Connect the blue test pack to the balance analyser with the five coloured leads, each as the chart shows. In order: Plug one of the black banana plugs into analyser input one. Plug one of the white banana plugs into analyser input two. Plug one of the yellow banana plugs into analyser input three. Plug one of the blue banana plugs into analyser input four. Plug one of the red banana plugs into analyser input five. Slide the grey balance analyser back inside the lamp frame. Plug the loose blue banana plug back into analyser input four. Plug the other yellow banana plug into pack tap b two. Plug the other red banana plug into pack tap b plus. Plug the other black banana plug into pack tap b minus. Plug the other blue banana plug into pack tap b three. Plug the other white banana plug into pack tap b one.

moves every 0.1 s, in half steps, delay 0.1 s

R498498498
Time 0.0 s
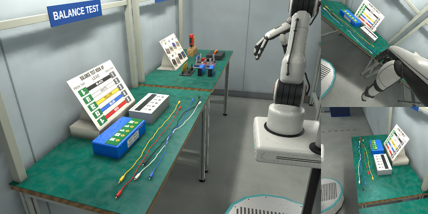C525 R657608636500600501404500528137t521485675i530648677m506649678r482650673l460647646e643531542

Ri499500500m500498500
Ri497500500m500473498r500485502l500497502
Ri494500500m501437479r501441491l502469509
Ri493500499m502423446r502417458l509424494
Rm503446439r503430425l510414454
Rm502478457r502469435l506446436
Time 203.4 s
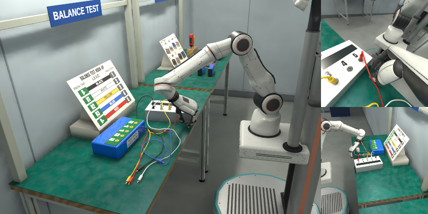C525 R526680590493596528600507501006t522552676i530589678m505569678r482570673l461572655e590573573

R489498498i500495500
R475498496i500495500
R466500501i500495500
R463500512i500495500
R471500523i500495500
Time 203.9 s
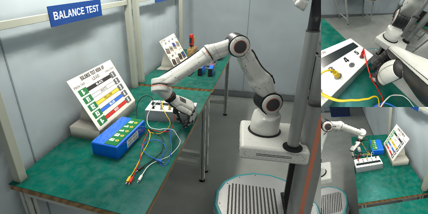C525 R520680590493596528600507501002t522552676i530582678m505569678r482570673l461572655e584576573

R483498531i500495500
R500498536498494502500i500495500
R514498538500490502500i500495500
R520498537500486500500i500494500
R521498543502482500500i501496500
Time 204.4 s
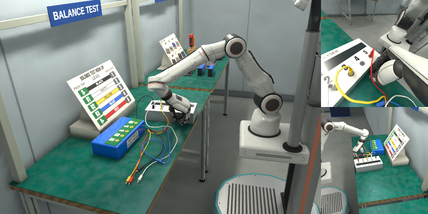C525 R519680597492596527600507505000t522552676i529571677m505569678r482570673l461572655e585575575

R521496555502480502500t501510498i500498499m501497499
R520494562500480502500t502522493i500494496m501495497
R516496562500480500500t503532488i499490494m501492495
R514498561500480498500
R512500561500480500500t504527489m500495497
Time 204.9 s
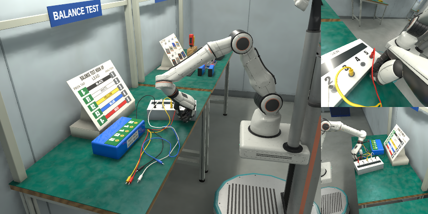C525 R524680607487596526597507521000t520557675i528570677m506566676r482570673l461572655e593571577

R510500561500478500500
R506500564500478500500
R502500564498478500500
R499500567500476500500t505525490
R497500567500476500500
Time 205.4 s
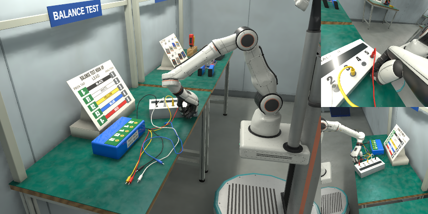C525 R528680618484596524593507536000t520558675i527571677m505567676r482570673l461572655e599568580

R492500566498476500500
R490500566498476500500
R488500567500476500500
R484500565500474500500
R482500564498474500500
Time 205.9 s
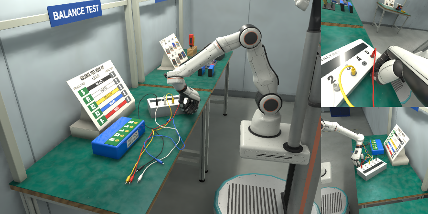C525 R529680630480596521586507551000t519558675i527571677m505567677r482570673l461572655e604566582

R480500564498476500500
R479498558498478500500m501494497
R476498552498478500500
R483498531
R489498510500490500500i501485494
